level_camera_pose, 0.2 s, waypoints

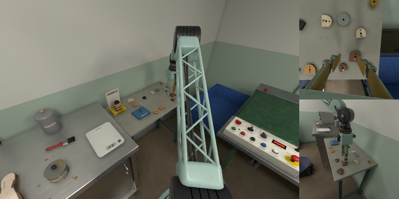R 216 720 1089, 0 100 0, 84 0 54, 73. Camera 779, 0 60 80, 100 0 0
R554680522500600500584500554073

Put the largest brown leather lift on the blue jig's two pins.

R557676524500600500584500554073
